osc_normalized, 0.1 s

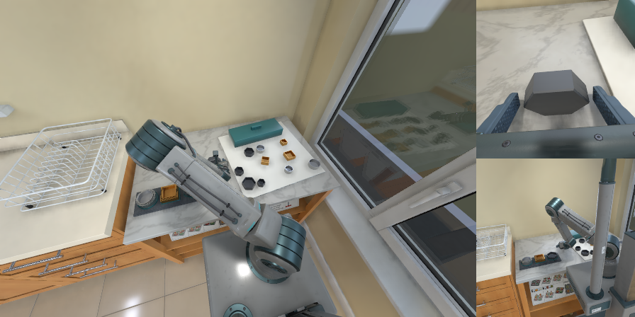R 555 116 37, 82 5 -57, 6 -100 -1, 98. Base. Head -15 51. Camera -3 130 735, 61 -17 -77, -26 -96 0

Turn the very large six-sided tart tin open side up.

[0.001, -0.002, 0.019, -0.003, 0.086, 0.000, -0.99, 0.000, 0.000, 0.000, 0.000, 0.000]
